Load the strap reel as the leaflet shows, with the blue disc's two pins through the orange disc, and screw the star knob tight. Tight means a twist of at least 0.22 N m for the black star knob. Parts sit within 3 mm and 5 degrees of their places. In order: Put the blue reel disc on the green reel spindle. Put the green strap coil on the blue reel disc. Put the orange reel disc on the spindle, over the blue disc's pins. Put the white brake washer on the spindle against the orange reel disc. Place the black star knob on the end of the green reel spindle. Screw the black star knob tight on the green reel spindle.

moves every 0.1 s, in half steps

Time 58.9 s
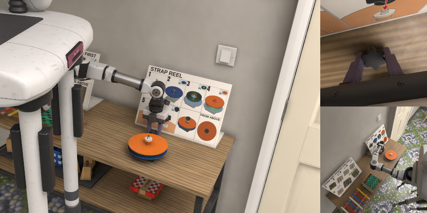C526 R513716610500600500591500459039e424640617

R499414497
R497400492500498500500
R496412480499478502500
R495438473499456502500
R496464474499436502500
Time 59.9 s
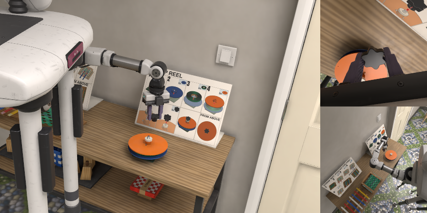C526 R511690601500600500589500545039e422625617

R496494476500416500500
R496496476498414499500
R496498476498414499500
R496498474500414500500
R495498472500416500500
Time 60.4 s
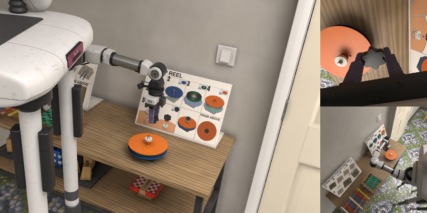C526 R510689595500600500534500594039e423621616

R495498473498416499500
R495500473498414499500
R495500473499414502500e503490497
R495500472499414502500e506490496
R495498473500414500500e503490497
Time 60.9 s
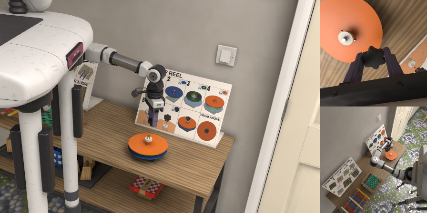C526 R509689588500600500460500591039e424618615

R495498473498414499500e502484496
R495498473498416499500e504484495
R496500474499416502500
R497500472499414502500
R495500472498414499500
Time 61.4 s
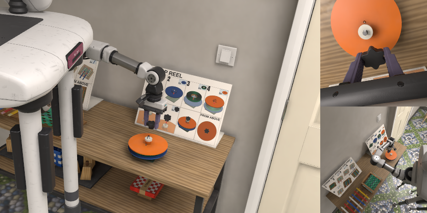C526 R508689582499600500411499545039e425614614

R495498473498414499500
R495498473499414502500
R496498476499416502500
R496500480500420500500
R496504485498428499500
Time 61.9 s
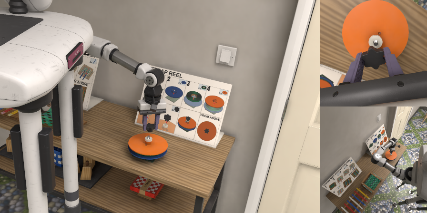C526 R507688575500600500404500471039e427608612

R498514486498452499500
R500522487500476500500
R498518490
R498508495500498500500
R500500500
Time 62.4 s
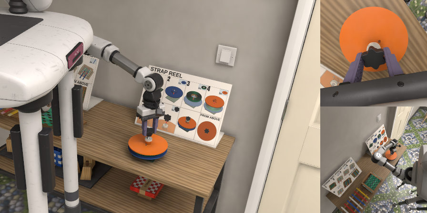C526 R506692572500600500417500444039e428608611

hold
hold
hold
hold
R497504501
R497508501500502500500
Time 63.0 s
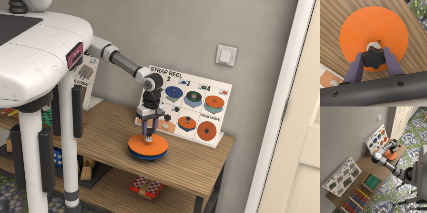C526 R506692572500600500417500444039e428608611

R499512502500508500500
R500512500500514500500
R500514500500520500500
R500514500500524500500
R500514500500526500500
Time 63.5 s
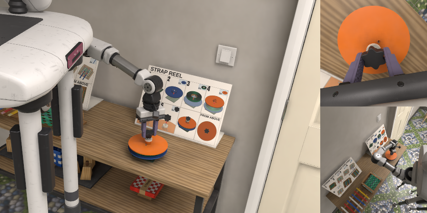C526 R506695572500600499409500458039e429610612

R499514502500524500500
R499510502500524500500
R499508502500524500500
R499506502500524500500
R500506500500520500500
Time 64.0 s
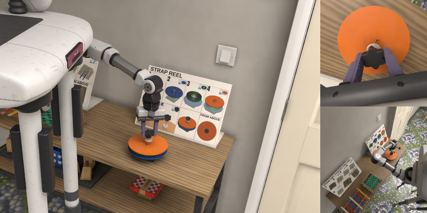C526 R506695572500600499403500476039e428611612

hold
hold
hold
R499506502502532501500
R499506502502564501500
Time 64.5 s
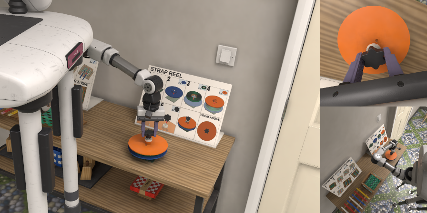C526 R506695572499600499401499488039e429612612

R499506502501592498500
R499506502503608499500
R499506502503618499500
R499506502501618498500
R502506501501618498500
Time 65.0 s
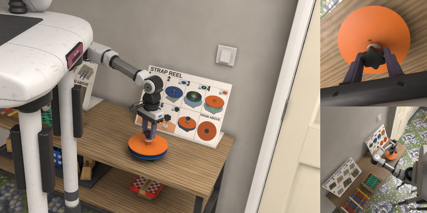C526 R505695572499600500439500579039e428616614

R502506501503620499500
R502506501501620498500
R502506501501620498500
R502506501501620498500
R502506501501620498500
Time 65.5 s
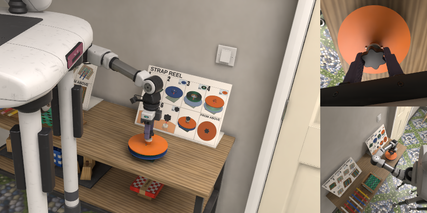C526 R505695573499600500539500592039e428619614

R502506501501618498500
R500506500501618498500
R501506498501620498500
R501506498501620498500
R501506498501620498500
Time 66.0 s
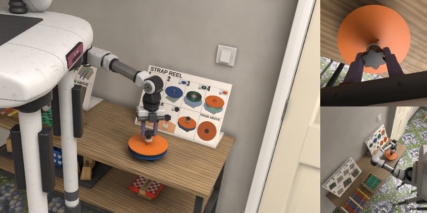C526 R506695573499600500599501512039e428622615

R501506498501620498500
R501506498499620497500
R500506500499620497500
R498506499499620497500
R498506499501618498500
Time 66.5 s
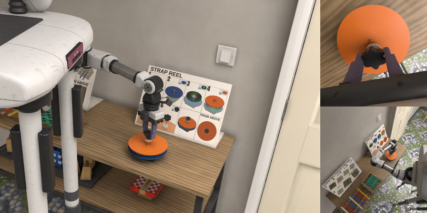C526 R506695573500600500559500420039e427625615

R498506499501618498500
R498506499501616498500
R498506499501604498500
R498506499501584498515
R497506501500550500500
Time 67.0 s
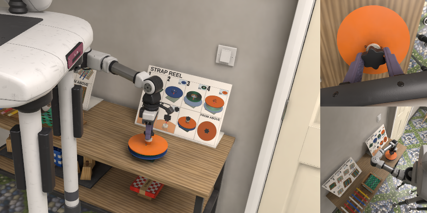C526 R506695572500600500476500403039e427626616

hold
hold
hold
hold
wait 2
R500500500500470500500
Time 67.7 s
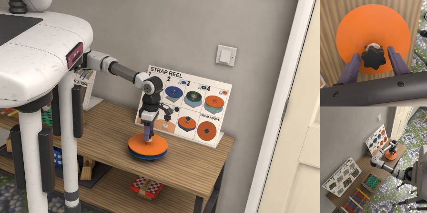C526 R506696573500600500473500404054e427627616

R500500500500436500500
R501500498500408500500
R501498498500392500500
R500498500498382499500
R500498500498380499500e497500501
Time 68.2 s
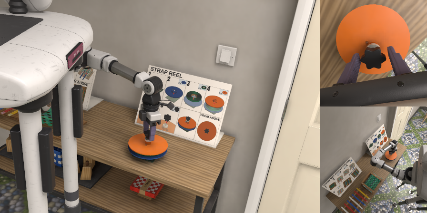C526 R506695572500600500541500409054e427625615

R500500500497380501500
R501500498497380501500
R500500500499380502500
R500500500500382500500
R500500500500382500500
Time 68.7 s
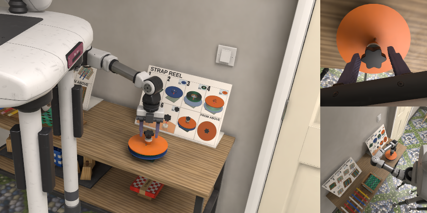C526 R506695572500600500600500503054e427623615

R500500500498380499500
R500500500498380499500
R500500500498380499500
R501500498497382501500
R500500500497382501500
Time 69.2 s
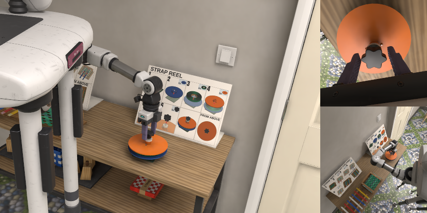C526 R506695572500600500546500589054e428620615

R500500500500380500500
R500500500500380500500
R500500500500380500500
R500500500497380501500
R500500500498382499500
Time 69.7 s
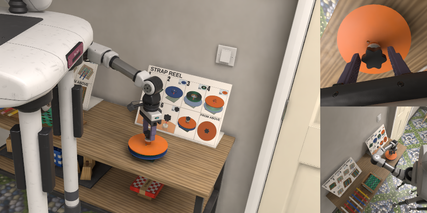C526 R506695572500600500454500589054e428616614

R500498500498382499500
R500498500499380502500
R500500500499382502500e504488495
R500500500500398500500
R500500500500418500473
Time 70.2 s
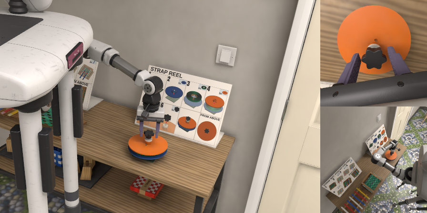C526 R506695572500600500400500496054e429612613

R500500500500452500500
R500500500500482500500
hold
R500500500
hold
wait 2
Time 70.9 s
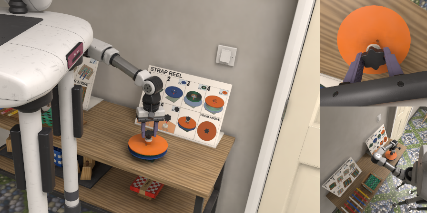C526 R506695572500600500403500475039e429611612

R500500500500530500500
R500500500500564500500
R500500500500594500500
R500500500500610500500
R500500500501616498500
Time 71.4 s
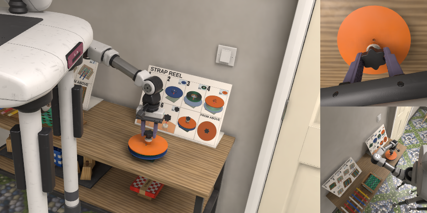C526 R506695572500600500406500534039e428614613

R499500502501618498500
R499500502501620498500
R499500502503620499500
R502500501503620499500
R502500501501620498500
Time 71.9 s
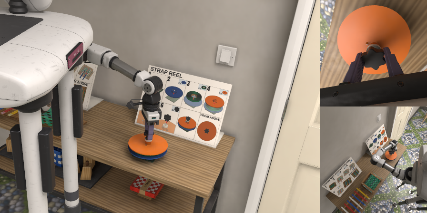C526 R505695572500600500473500596039e428618614

R502500501501620498500
R502500501501620498500
R502500501501620498500
R502500501502620496500
R502500501502620496500
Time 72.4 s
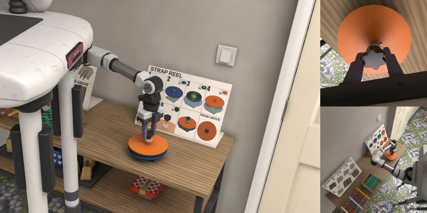C526 R505695573499600500579501562039e427621615

R502500501502620496500
R502500501501620498500
R501500498502620496500
R501500498502620496500
R501500498501620498500
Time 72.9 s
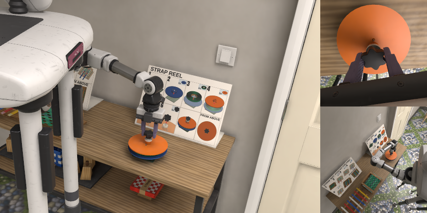C526 R506695573499600500592501461039e427624615

R501500498501620498500
R501500498501620498500
R500500500501620498500
R498500499501616498500
R498500499501602498500
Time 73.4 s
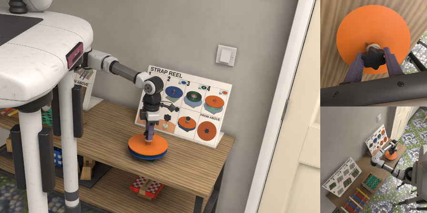C526 R506695572499600500511500401039e428626615

R498500499501582498515
R500500500501550498500
hold
hold
hold
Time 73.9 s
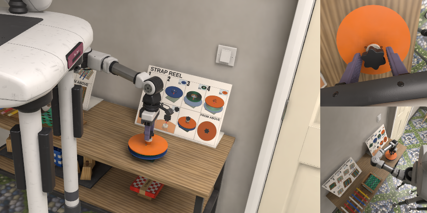C526 R506695572499600500472500404054e428626615

hold
hold
hold
R500500500498470499500
R498500499498436499500
R498500499499406502500
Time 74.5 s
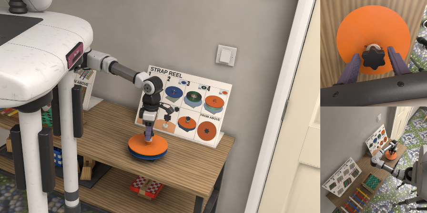C526 R506695572500600500493500400054e427626616

R500500500499390502500e503498499
R500500500500384500500
R500500500498382499500
R500500500498380499500
R500500500497380501500
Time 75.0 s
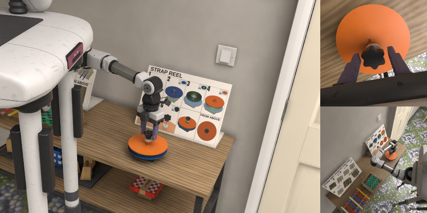C526 R506695572500600500581500442054e427625615

R501500498497382501500
R500500500500382500500
R500500500500380500500
R500500500500380500500
R500500500497380501500e500496500
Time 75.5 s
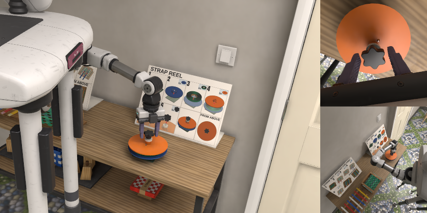C526 R506695572500600500590500543054e428621615

R500500500498382499500
R500500500498382499500
R500500500500380500500
R500500500499380502500
R500500500497380501500
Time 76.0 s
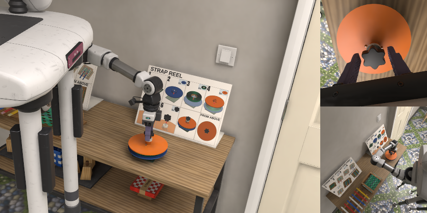C526 R506695572500600500506500600054e428619614

R500500500498382499500
R500500500500382500500
R501500498500380500500
R500500500498380499500
R500500500498380499500
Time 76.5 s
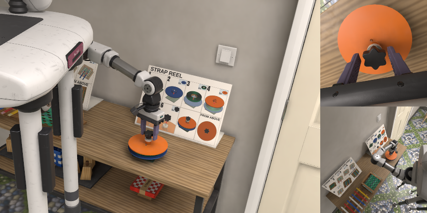C526 R506696572500600500416500554054e428615613

R500500500499384502500e501492498
R500500500499398502500
R500498500500418500473
R500498500500452500500
R500500500500482500500
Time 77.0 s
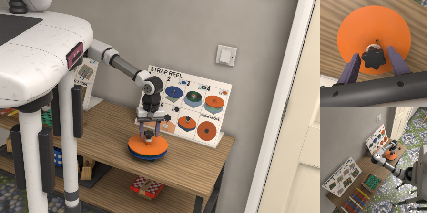C526 R506695572500600500402500480054e429612612

hold
hold
hold
hold
hold
R500500500500530500500
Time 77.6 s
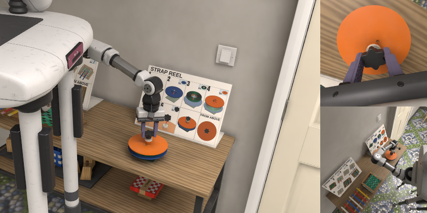C526 R506696572500600500403500476039e429612613

R500500500500564500500
R500500500500594500500
R500500500500610500500
R500500500501616498500
R500500500501618498500
